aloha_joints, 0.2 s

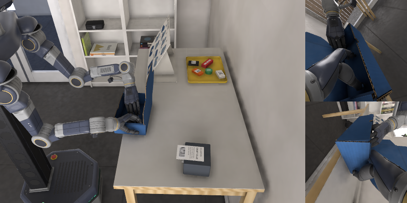R joints -7 14 21 93 39 -67 -110, 565 -181 828, 71 -13 -69, 22 97 4, 8, tips 12 38 123, 20 61 124, 4 61 124, -12 60 121, -27 63 109. L joints -11 42 -4 60 39 -86 -86, 555 -19 815, 22 -6 -97, 15 99 -2, 96, tips 14 12 122, 21 -102 125, 4 -107 125, -13 -107 122, -28 -104 102. Torso joints 548. Base. Camera 600 -1073 1768, 4 76 -65, 99 -10 -5
[-0.194, 0.737, -0.064, 1.048, 0.688, -1.495, -1.494, 1.00, 0.014, 0.012, 0.122, 0.021, -0.102, 0.125, 0.004, -0.107, 0.125, -0.013, -0.107, 0.122, -0.028, -0.104, 0.102, -0.126, 0.246, 0.362, 1.626, 0.676, -1.177, -1.912, 0.09, 0.012, 0.038, 0.123, 0.020, 0.061, 0.124, 0.004, 0.061, 0.124, -0.012, 0.060, 0.121, -0.027, 0.063, 0.109, 0.548, 0.000, 0.000, 0.000]

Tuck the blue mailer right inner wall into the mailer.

[-0.195, 0.736, -0.068, 1.017, 0.682, -1.488, -1.506, 0.90, 0.018, 0.008, 0.123, 0.023, -0.091, 0.128, 0.004, -0.107, 0.125, -0.013, -0.107, 0.122, -0.029, -0.104, 0.102, -0.133, 0.215, 0.359, 1.586, 0.708, -1.106, -1.991, 0.00, 0.014, 0.043, 0.122, 0.020, 0.060, 0.124, 0.004, 0.060, 0.124, -0.012, 0.059, 0.121, -0.027, 0.063, 0.109, 0.546, 0.000, 0.000, 0.000]
